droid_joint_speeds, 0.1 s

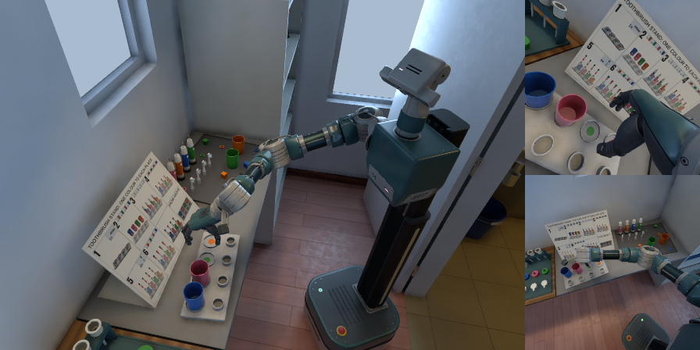R joints 68 17 -62 76 28 -92 69, 687 -44 121, 0 0 -100, 92 -39 0, 74, tips 15 2 125, 24 91 126, 6 91 126, -10 40 66, -21 39 59. Torso joints 714. Base. Camera 749 643 1002, -26 -70 -66, -94 33 2

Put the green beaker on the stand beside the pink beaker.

[-0.23, 0.57, 0.16, 0.67, 0.01, -0.23, 0.11, 0.23, 0.000, 0.000, 0.000, 0.000, 0.000, 0.000, 0.000, 0.000, 0.000, 0.000, 0.000, 0.000, 0.000, 0.000, 0.000, 0.000, 0.000, 0.000, 0.00]
